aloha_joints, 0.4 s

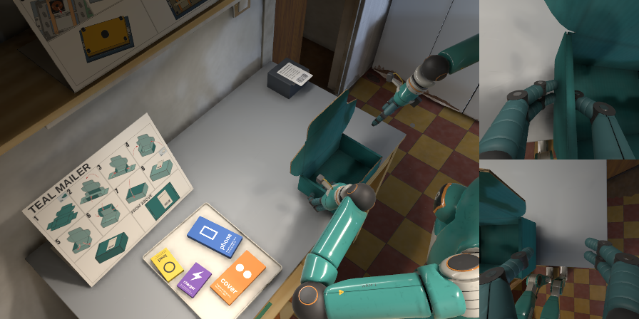R joints 131 87 -119 127 -90 48 -26, 460 -237 983, 35 18 -92, 2 -98 -18, 79, tips 0 -49 145, 12 47 147, -12 47 147. L joints 64 54 -56 130 -143 82 -6, 471 98 891, 57 -20 -79, -7 -98 19, 4, tips 0 12 145, 12 -8 146, -12 -10 146. Torso joints 456. Base. Camera 187 780 2008, 40 -45 -80, -76 -65 -1
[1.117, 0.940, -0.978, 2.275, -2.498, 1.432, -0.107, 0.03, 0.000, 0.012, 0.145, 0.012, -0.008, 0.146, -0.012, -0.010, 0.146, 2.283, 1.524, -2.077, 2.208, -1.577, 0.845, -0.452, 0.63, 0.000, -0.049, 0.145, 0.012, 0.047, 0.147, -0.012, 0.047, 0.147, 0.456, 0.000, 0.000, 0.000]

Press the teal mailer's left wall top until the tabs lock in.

[1.117, 0.939, -0.978, 2.279, -2.499, 1.433, -0.104, 0.00, 0.000, -0.010, 0.133, 0.012, 0.009, 0.137, -0.012, 0.008, 0.138, 2.284, 1.529, -2.078, 2.212, -1.578, 0.846, -0.453, 0.63, 0.000, -0.049, 0.145, 0.012, 0.048, 0.147, -0.012, 0.048, 0.147, 0.456, 0.062, 0.053, 0.000]
